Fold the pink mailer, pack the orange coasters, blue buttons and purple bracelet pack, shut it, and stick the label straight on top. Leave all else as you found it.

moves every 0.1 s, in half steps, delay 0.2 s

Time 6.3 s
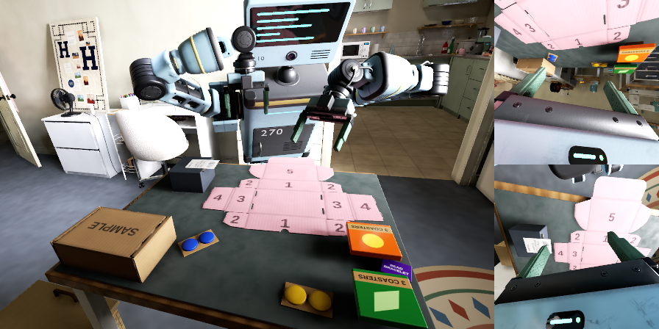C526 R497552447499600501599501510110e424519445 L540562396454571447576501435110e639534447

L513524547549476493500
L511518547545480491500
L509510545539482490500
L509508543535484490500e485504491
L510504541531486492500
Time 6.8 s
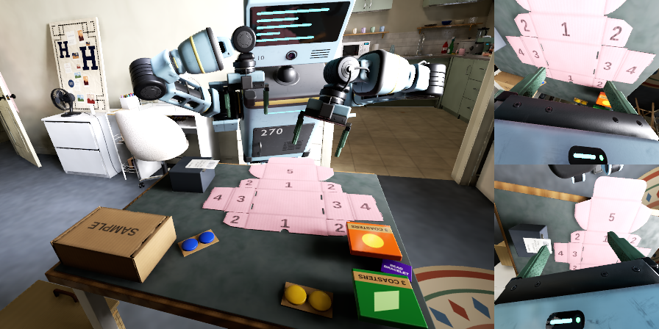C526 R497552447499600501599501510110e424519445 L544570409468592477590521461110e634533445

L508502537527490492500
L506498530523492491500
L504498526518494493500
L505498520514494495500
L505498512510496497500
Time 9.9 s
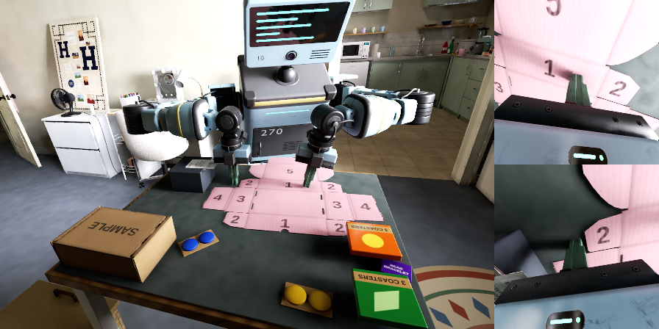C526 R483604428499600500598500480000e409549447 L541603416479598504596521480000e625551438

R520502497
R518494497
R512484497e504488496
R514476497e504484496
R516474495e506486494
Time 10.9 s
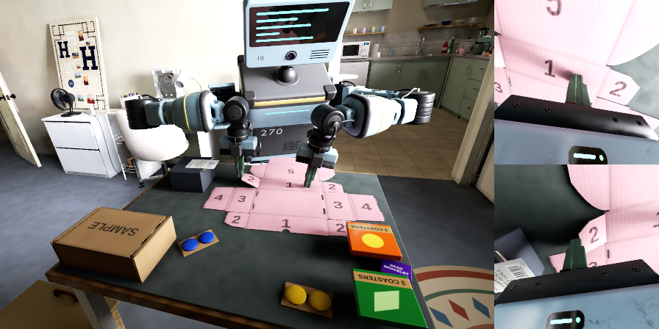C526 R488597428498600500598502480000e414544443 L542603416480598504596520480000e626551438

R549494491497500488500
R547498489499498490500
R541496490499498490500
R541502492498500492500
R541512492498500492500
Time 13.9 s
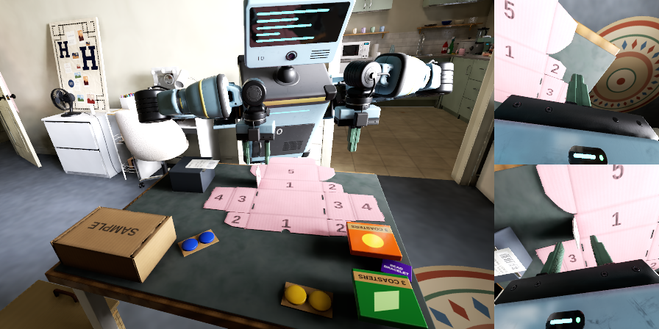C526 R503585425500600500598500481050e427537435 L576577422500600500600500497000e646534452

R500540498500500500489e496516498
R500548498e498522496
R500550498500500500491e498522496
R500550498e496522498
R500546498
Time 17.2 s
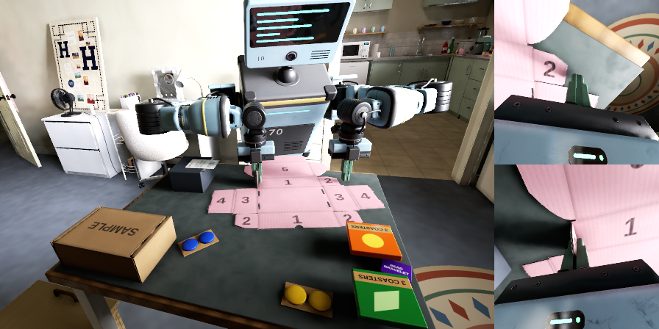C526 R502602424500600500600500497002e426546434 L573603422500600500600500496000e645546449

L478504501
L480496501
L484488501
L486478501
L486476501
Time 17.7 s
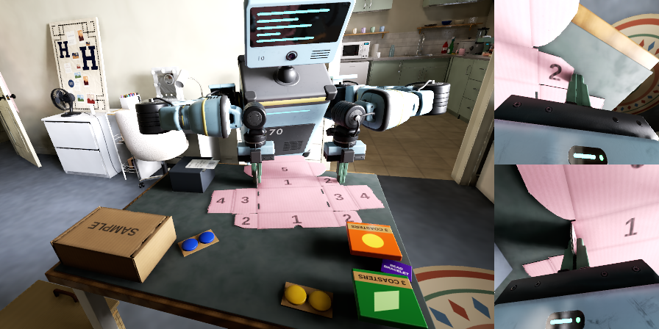C526 R501602424499600500600501497002e426546434 L570604422501600500600499496000e641546446

L484474501
L480476501
L474476502
L468478502
L464482502500502506500
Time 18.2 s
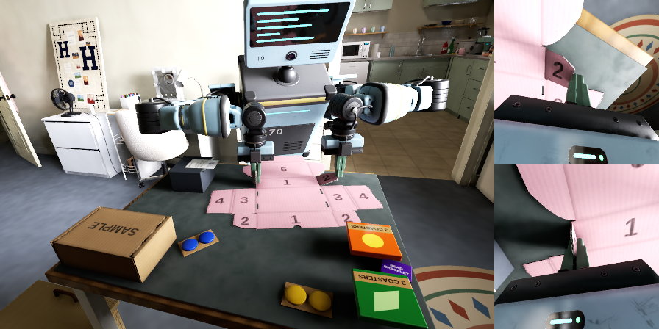C526 R501602425498600500600502497002e426545434 L568598422501600500600499496000e640544446

L462488504501502510500
L458496503501502512500e483498491
L458498501499500510500e481496491
L458496502499500510500
L458502502500500508500
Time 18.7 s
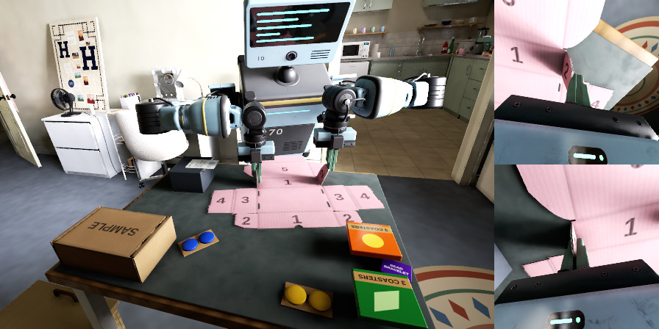C526 R502602424500600500600500497002e426546434 L560593422497600500600503496000e635541443

L460512502500500508500
R500500500502500500528 L462518502502500508500
L468524502502500508500
L474528502500500508500
L482528501500500506500
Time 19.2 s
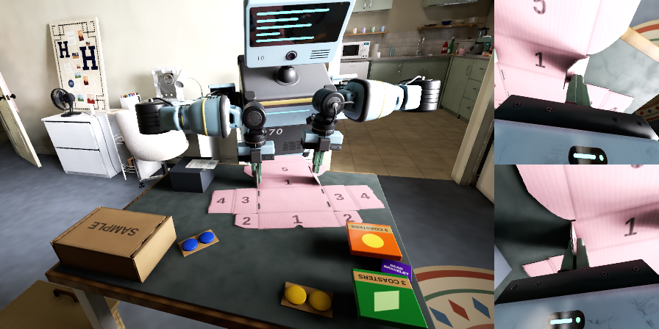C526 R502602424500600500600500497008e426545434 L549595423490599501599510496000e629543440

R500492500 L488522501500500506500
R500454498 L494520500500500506500
R502418492500500498494 L496516500500500504500
R508422468498500496500e506466502 L498510500
R512450441498500492492e510478499 L500496500
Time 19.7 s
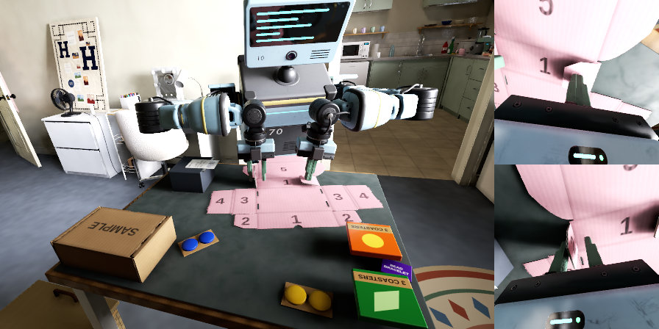C526 R502600424500600501600500497030e426544434 L544601423484599500599516496000e628548439

R517478413501500490500e519498489 L508458500e510470507
R522494397501500488493e523512483 L518418495
R524500391499500486500e529516480 L531414478500500498500
R522502391499500486491e535514478 L541440456500500494500
R523504389499500486500e543510477 L552468431501500490500
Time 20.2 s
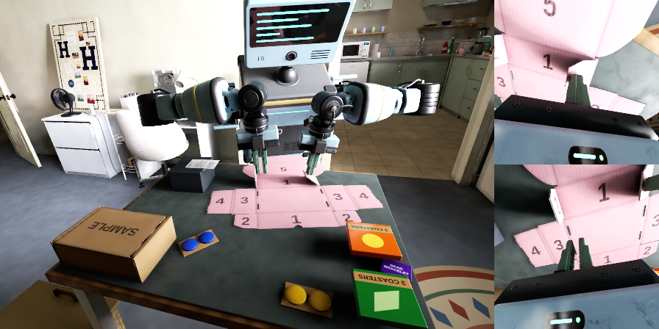C526 R506585406508600501600492497009e430540432 L546593422483599500598517496000e629543440

R522512397499500486500 L561490415501500486500
R516542427497500490500 L566500408499500486500
R508568460 L566502406499500486500
R503552484498500498500 L560508405499500486500
L550518405499500490500
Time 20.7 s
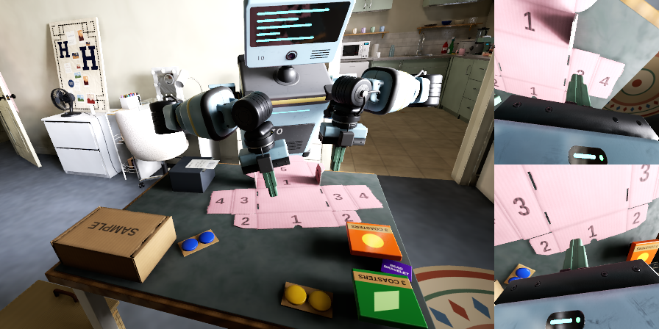C526 R512589380520598500598480497000e440545426 L560585404492600501600508496000e630539441

L536534404498500494500e457512481
L525544409
L511532443
L503512480
R500500502
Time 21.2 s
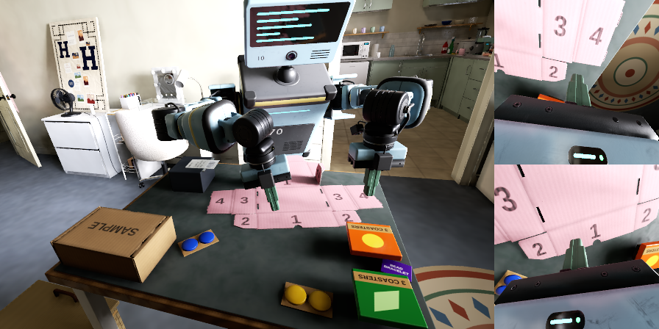C526 R512596378521598500598479497000e441548426 L573591378499600501600501496000e621543437

hold
hold
hold
L498502500
hold
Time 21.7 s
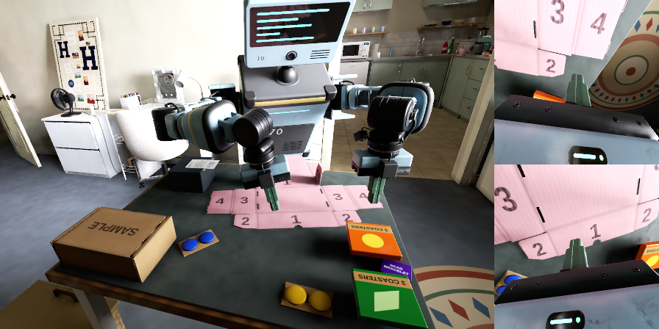C526 R512596378521598499598479497000e441548426 L573592376500600500600500496000e619543437

hold
hold
R498518500 L496524500
R496536502500498502500 L490548501
R494546502 L490558503500498498500
R496542502 L490552503
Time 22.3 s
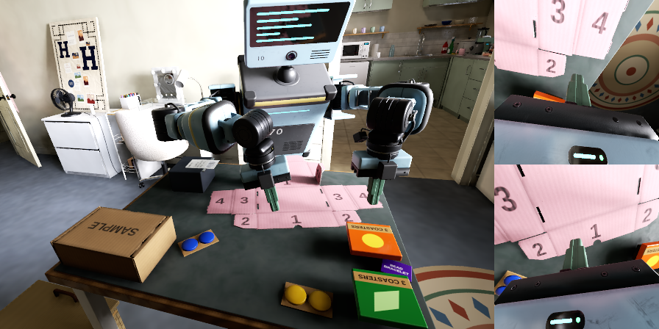C526 R512597378521598499598479497000e440549426 L573594376500600500600500496000e619545436

R496526502 L488532501
L486510501
L482506501
L478506501
L480498501
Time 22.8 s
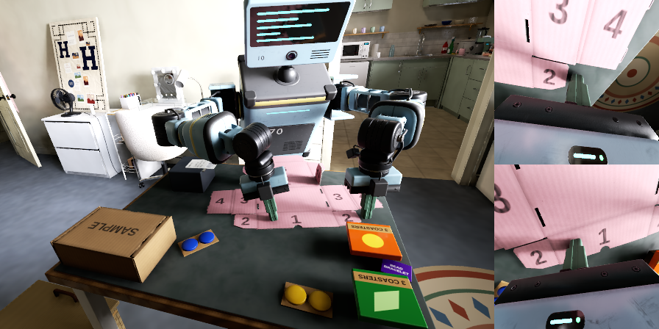C526 R511604378521598499598479498000e439552426 L571604376501600500600499497000e618550436

L486490501
L488480499e494484500
L484474501e492480500
L480474501
L478476501
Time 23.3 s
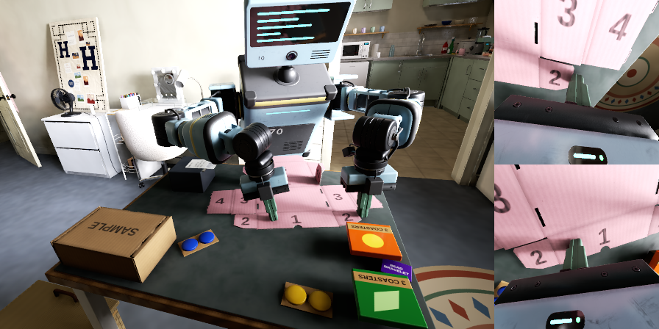C526 R511604378520598499598480498000e439552426 L568602376501600500600499497000e616548435

L472476500
L466478502
L460482502500500506500
L454488501501500510500
L448496503501502512500
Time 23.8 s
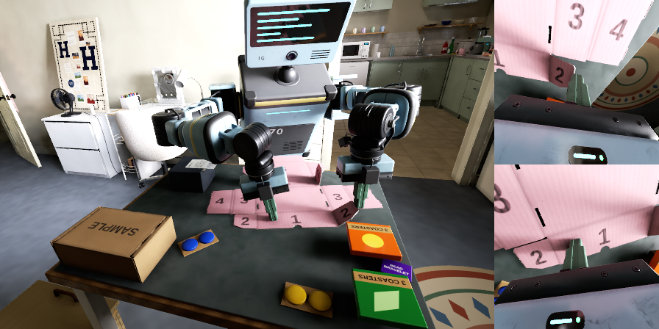C526 R511604378520598499598480498000e439552426 L565596376502600500600498497000e612545435

L446504503501502510500
L448516503502502508500
L456506499500500508500
L460512500500500508500
L460520500502500508500e480508499
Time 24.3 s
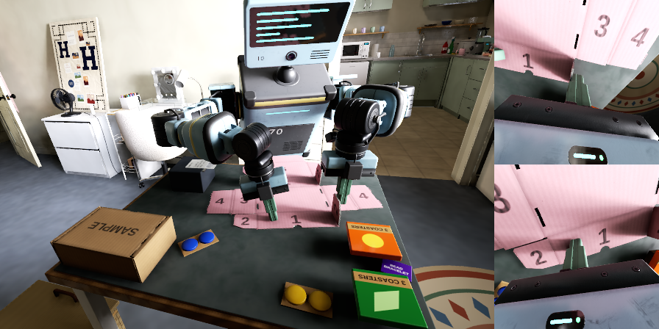C526 R511604378521598499598479498000e439552426 L553593377495600500600505497000e606545434

L466526500502500508500
L474528500500500508500
L482526501500500508500
L488524499500500506500
L492520500502500504500
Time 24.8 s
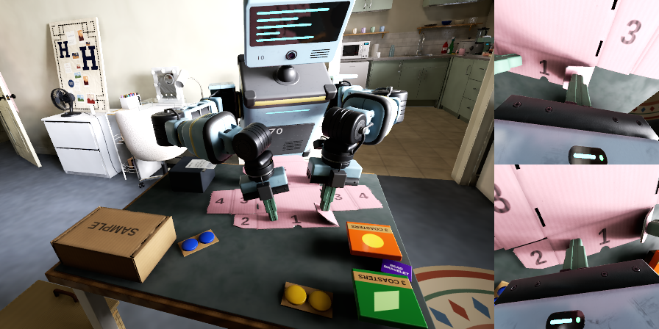C526 R511604378521598499598479498000e439552426 L543598377488599500599512497000e602548433

L494516500502500504500
L496510500
R500504500 L500500498
R500466502 L506462498
R498424502 L510422499
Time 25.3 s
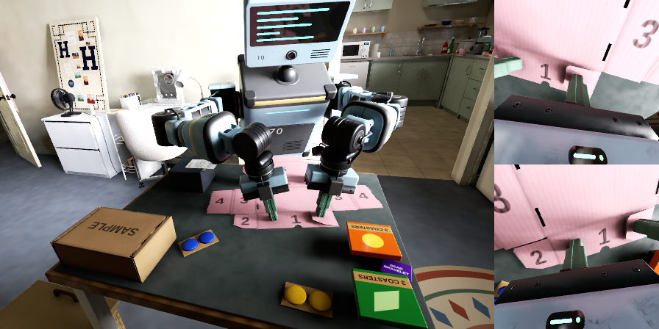C526 R511604378521598499598479498000e439552426 L542602377483599500599517497000e603551433

R488406501500500502500 L496414502500500504500
R472422502500500506500 L476442503500500506500
R440454500501500512500 L472502500500500504500e484494499
R412482499501500518500e463476520 L478554499500500502500
R398500500501500520500 L490550499500500502500
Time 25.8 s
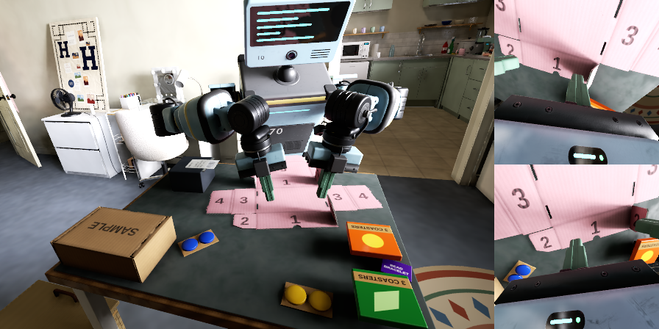C526 R508587378518598499598482498000e439545427 L540586377481598500598519497000e601544433

R396508502501500520500
R408534503501500516500 L500500500
R432556502501500510500
R464544500500500506500
R490514499
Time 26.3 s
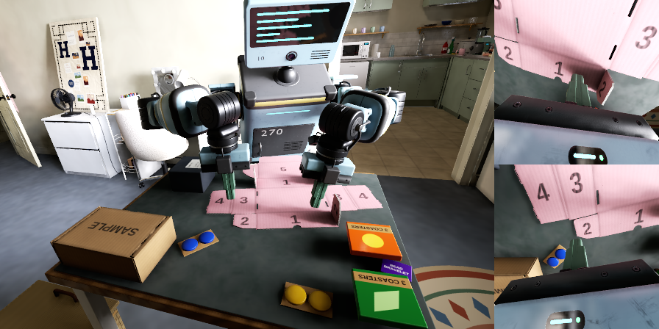C526 R485586379503600500600497498000e428543433 L538594377480598500598520497000e600548433

hold
hold
R502524500 L500518500
R506548500 L500538498
R508560500502498498500 L500548496
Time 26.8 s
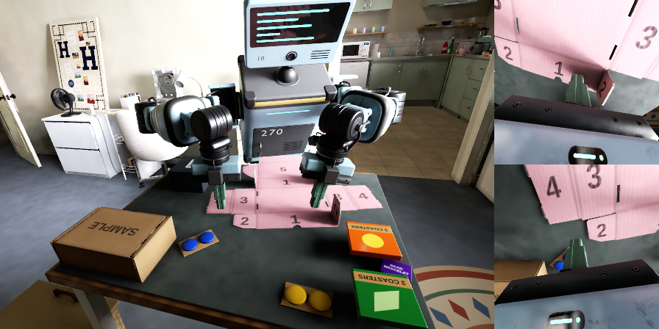C526 R478593379499600500600501498000e425545434 L537594377480598500598520497000e600548433

R508554500 L500542498
R510532501 L500524500
R514510501e508498494 L500510500
R520508501e510492495 L500510500502502500500
R522506501e510496495
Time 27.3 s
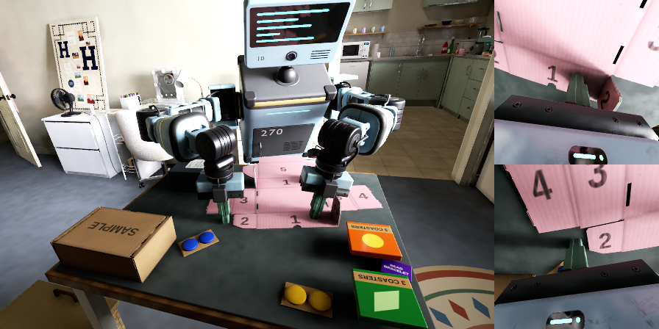C526 R479605379500600500600500499000e426550433 L537603377479598500598520497000e601553433

R518500501e508500494
R512490501
R508480498
R512474499 L500508500
R516476499
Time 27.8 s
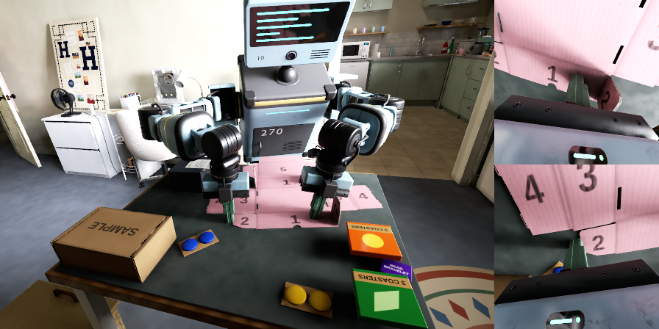C526 R482605379499600501600501499000e428549432 L537603377479598501598521496000e600553433

R520476499
R526474500
R534476498
R540482498500498494500
R544488499500498492500
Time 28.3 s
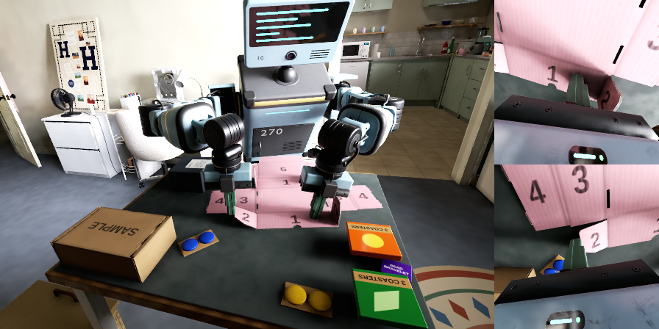C526 R484597379499600501600501498000e429546431 L537603377480598501598520496000e600553433

R548494499501500490500
R546498499501500490500
R542496501499500490500
R542504501500500492500
R542514499500500492500
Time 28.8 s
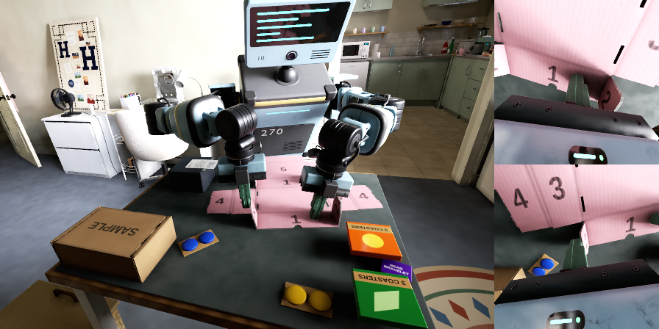C526 R495593379505600501600495499000e435545429 L537603377479598501598521496000e600553433

R538520498500500492500
R532526498498500492500
R526528498498500492500
R518528499500500494500
R512524499500500494500
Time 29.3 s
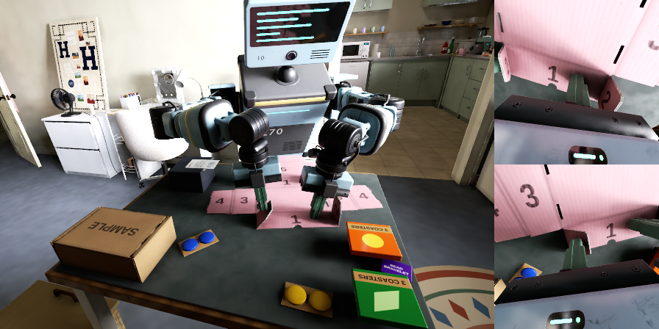C526 R505597379512599500599488498000e439548427 L537603377479598501598521496000e600553433

R506522498
R504516498500500496500
R502510498e496502502
R500498500e500492500 L500502500
R492462500e498476502 L500464500
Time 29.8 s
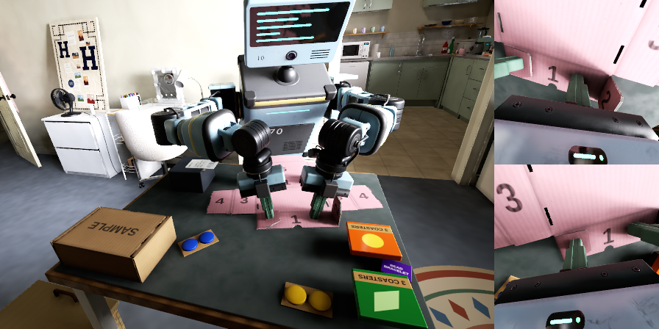C526 R508602379517599500599484498000e439552426 L537603377479598501598521496000e600553433

R480420501 L502422500
R461414512500500502500 L510406507
R445438523500500506500 L525420512500500496500
R424468532501500510500 L555452515500500492500e547464511
R407490541501500514500 L581480525499500488500
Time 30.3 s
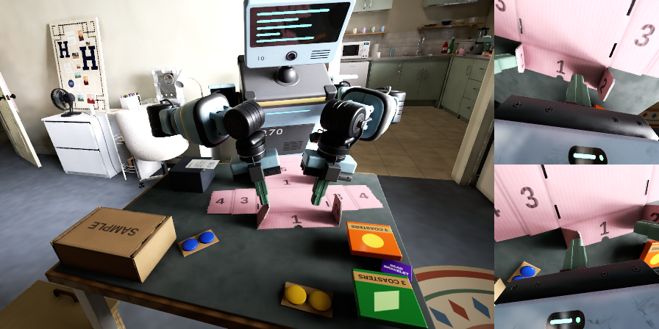C526 R505592379517598500598483498000e436545428 L538592377479598501598521496000e600546433

R401500546501500516500 L596498532499500486500
R401502548501500516500e433496552 L602502532501500484500
R401510546501500512500e433500556 L604506532501500484500
R405522546501500510500 L602508534501500486500
R409534549 L600516536501500488500e584502537
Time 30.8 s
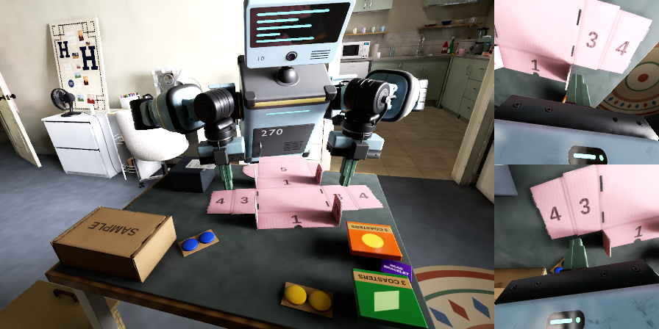C526 R480586391505600500600495498000e419543439 L560584384491600500599509496000e619541437

R419538545 L596522538500500492500e578502539
R450526527 L590532541500500494500
R483510509 L580538539
L551528523
hold
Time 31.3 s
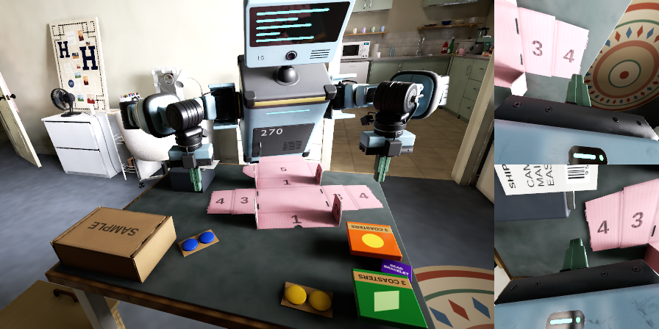C526 R458593402501600501600499498000e403547455 L586589395500600500600500496000e642542447

hold
hold
R508522498 L498524502
R514546499498500500500 L494550506500498500500
R516558499 L492562506
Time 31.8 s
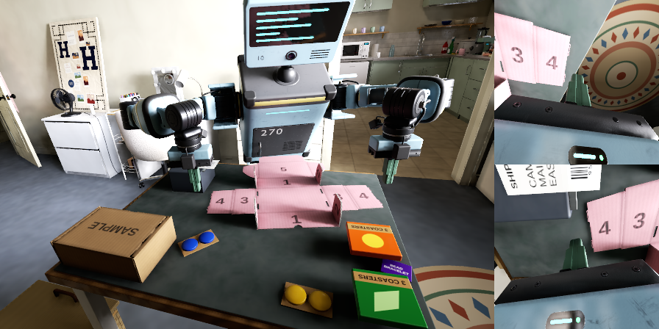C526 R458593402500600501600500498000e403547455 L593592398500600500600500496000e647544451

R514552499498500502500 L490554505
R514532499 L488532503
R514510501500500500500 L486510501
R516508499 L482506501502500502500e494496496
R518506499 L482504501
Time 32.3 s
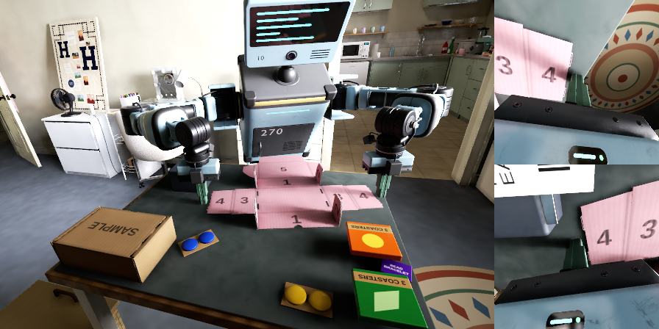C526 R461604402499600500600501499000e404551453 L591604399501600500600499497000e647550450

R516498499 L486496499
R512488501 L490486499
R510476501 L488476499
R514472501e504482496 L484472501
R520472499 L480472501
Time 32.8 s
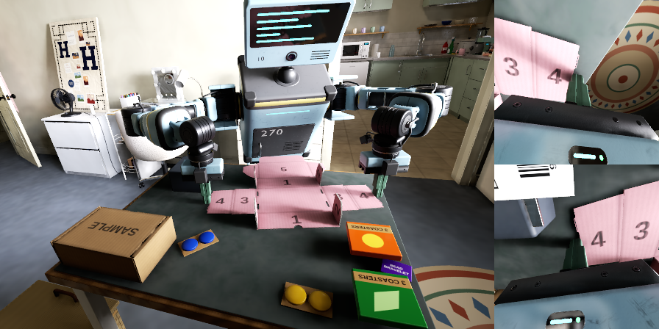C526 R464604402499600500600501498000e406551451 L588603399501600501600499498000e646549449

R524472499 L474472500
R534476500 L464476502
R542478500 L456478501
R552482499 L446482503
R560490500 L440492502
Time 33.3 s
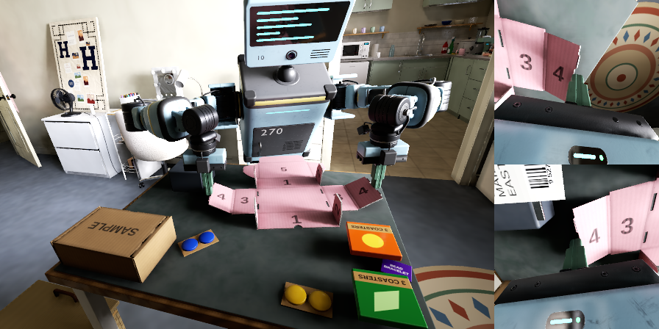C526 R467596402498600500600502498000e408547449 L586595399502600500600498498000e643545448

R562494500 L438494502
R556478499500500494500 L440480500500500506500
R556464499499500490500 L438464502500500508500
R562456500499500488500e529478480 L434458502499500512500e467478486
R566462498499500484500e531478480 L432462502499500516500
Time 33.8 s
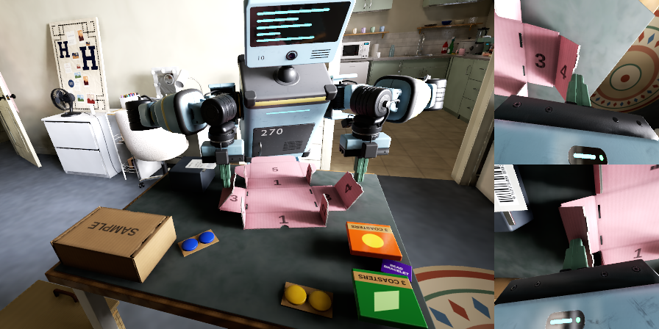C526 R481590402500600500600500498000e416545441 L572590399500600501600500498000e634542443

R568472498499500482500 L432472502501500518500
R568484500499500482500 L432484502501500518500
R562496500501500484500 L436494502501500518500
R550502499501500486500 L450500501499500514500
R532502500501500490500 L468502500499500510500
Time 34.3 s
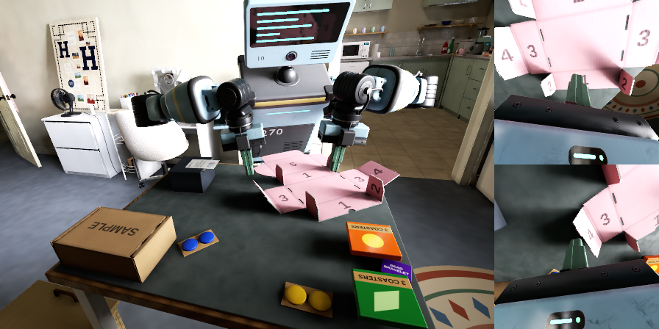C526 R499582402514599499599486498000e424541436 L554581400486599501599514498000e625540439

R484494501500500502500 L512496501500500498500
R440486500499500514500 L556488499501500486500e525480512
R418484501499500518500 L578484499499500482500e533474518
R412488503501500520500 L584488497499500482500e539482520
R408490503501500518500 L584492497499500482500e539488520
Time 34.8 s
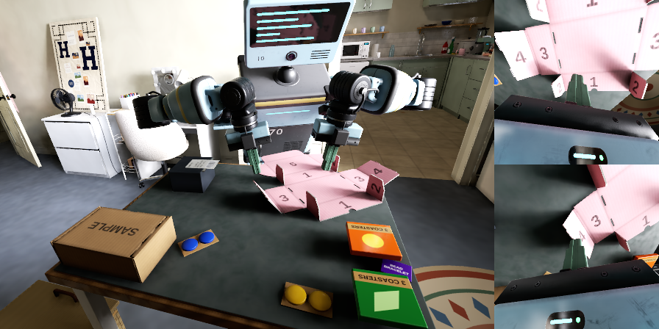C526 R500581402516599499599484498000e424541436 L552580400484599501599516498000e625540439

R412488501501500514500 L584490497501500484500e537490520
R424472499501502510500 L578480499501500488500e537488522
R448460493500510508510 L564472502498502494500
R502470470498534502509 L513472521494512504500
R551488447498560498515e553480459 L461480544491522512500
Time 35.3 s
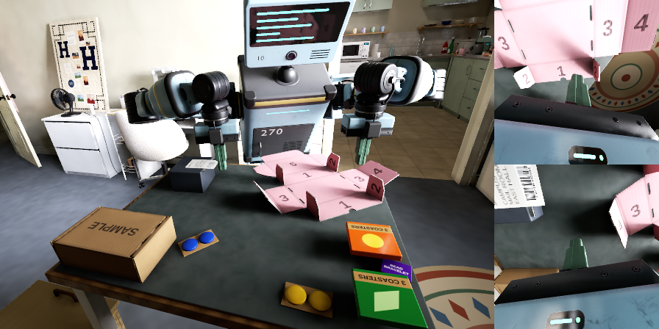C526 R478577402503600500600497498000e414539444 L573577400497600500600503498000e635536445

R574500434498574498500e571474450 L428492558487528517500
R576500432498578498509 L416500565485532521500
R576500434496578496500 L412504571485534521500
R576502432496578496507 L408504571485534523500e492508494
R578502433496578496500 L408504573487534523500
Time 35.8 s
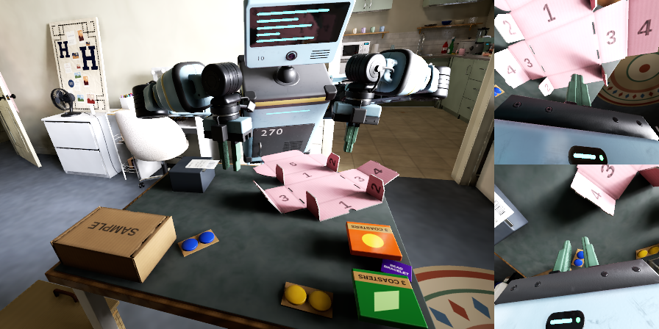C526 R487572389501600498585498447023e427534435 L565572411486599492597511477000e640536447

R578504433496576498507 L410502573487534523500
R574506434496574498500 L410502571485532523500
R568514436496570496503 L410504573485532523500
R551538443496554496500 L412506573485534523500
R535564452496536498500 L416510569487532521500
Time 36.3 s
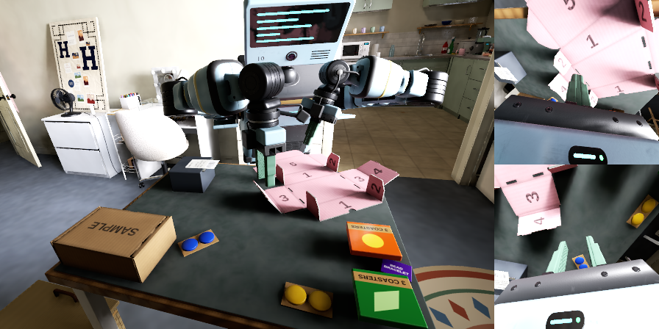C526 R508573370500600495528495404037e453532425 L540573431463592486581524446000e635539444

R516590461498518500500 L431526556489526517500e465516482
R504600470 L449548541491518514500e473526486
R501566482 L471574522496510508500
R500522494498500500500 L487592509
L498588504500502502500
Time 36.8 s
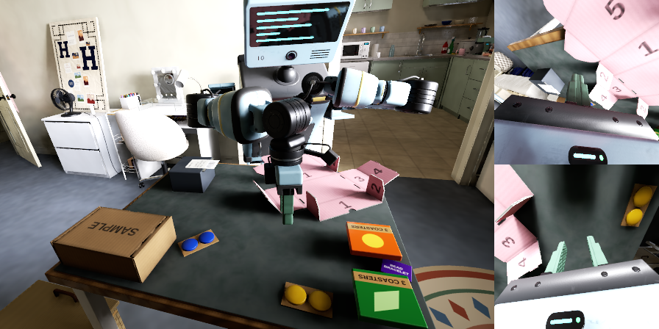C526 R516588359499600493498493400040e467541421 L521577446445583487560528425000e625544438

L500574502
L502560500
L502546500
L500524500
hold
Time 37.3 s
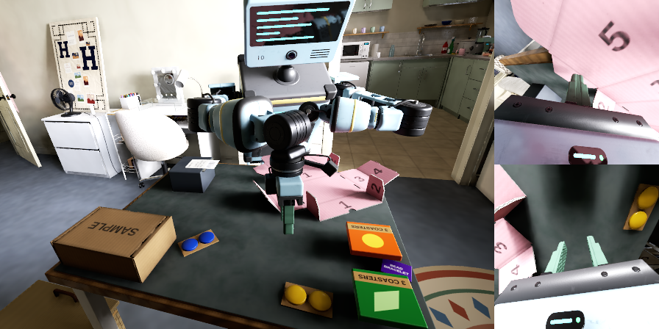C526 R516594358499600493498493400040e467542421 L519601449442581488556529423000e625560438

hold
hold
hold
R500454498 L502466498e496464496
R498412500500498500497 L508422496502498496500
R495410512500486500500 L528408496504490494500
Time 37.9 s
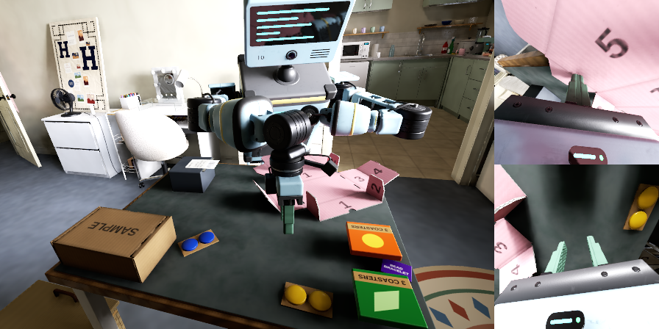C526 R516594358499600493498493400040e467542421 L519602449441580487556529422000e625562438

R491436521502470500492 L555430491509480490500
R480466529502452502500 L583458483513470489500
R474488535502438504495 L606478476515464485500e580470543
R472500540502430504500e439494510 L618488477517460483500e583474553
R471500544502428502494 L620490477517458483500e579482557
